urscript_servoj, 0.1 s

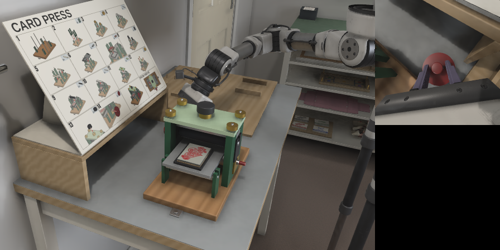R joints 45 80 -96 122 -120 60 33, 716 216 28, 39 44 -81, 75 -66 0, 38. Torso joints 619. Base. Camera 357 1095 550, 30 -82 -48, -93 -37 4
servoj([0.7860, 1.3919, -1.6684, 2.1224, -2.1015, 1.0405, 0.5807])
rq_move(166)
set_torso([0.619])
set_base([0.000, 0.000, 0.0000])

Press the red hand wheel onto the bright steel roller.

rq_move(226)
set_base([0.000, 0.000, -0.0001])
